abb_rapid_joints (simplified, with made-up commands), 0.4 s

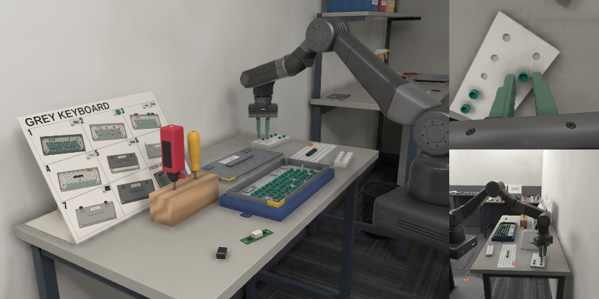R joints -1 64 43 0 73 46, 758 -48 34, 0 0 -100, 70 72 0, 20. Torso joints 424. Base. Camera -374 1085 448, 74 -61 -28, -64 -77 -2
MoveAbsJ [-1.3,64.4,43.1,0.2,72.6,45.6], v10, fine, tool0;
g_MoveTo 19.8;
Set_torso [423.8];
Set_base [0.0,0.0,0.0];

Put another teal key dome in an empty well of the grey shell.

MoveAbsJ [-1.4,64.7,43.6,0.1,71.6,45.7], v20, fine, tool0;
Set_base [-0.1,0.1,0.0];
